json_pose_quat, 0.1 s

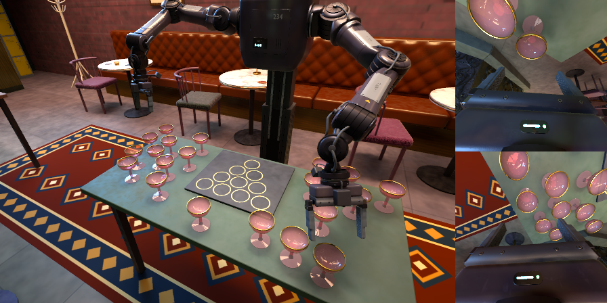R 386 -514 990, 16 4 -99, 26 96 8, 110. L 672 395 919, 46 27 -85, -51 86 0, 110. Base. Camera 1124 351 1399, -74 -41 -53, -48 88 -2
{"right": {"position": [0.386, -0.514, 0.990], "rotation": [0.076, 0.132, 0.988, 0.032], "gripper": 0.110}, "left": {"position": [0.672, 0.395, 0.919], "rotation": [0.266, -0.253, 0.927, 0.074], "gripper": 0.110}, "base": [0.000, 0.000, 0.000]}

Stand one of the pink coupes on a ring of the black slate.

{"right": {"position": [0.403, -0.515, 0.965], "rotation": [0.090, 0.155, 0.983, 0.036]}}
